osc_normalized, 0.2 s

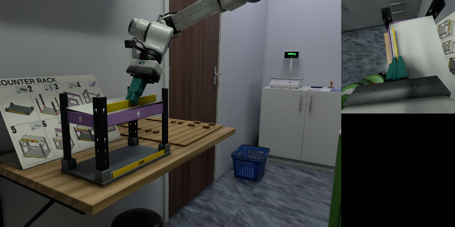R 449 434 213, -5 56 -83, 98 18 6, 3. Base. Camera -191 927 318, 69 -70 -18, -71 -70 0

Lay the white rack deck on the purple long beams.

[-0.015, 0.008, -0.010, 0.000, 0.000, 0.000, 1.00, 0.000, 0.000, 0.000]
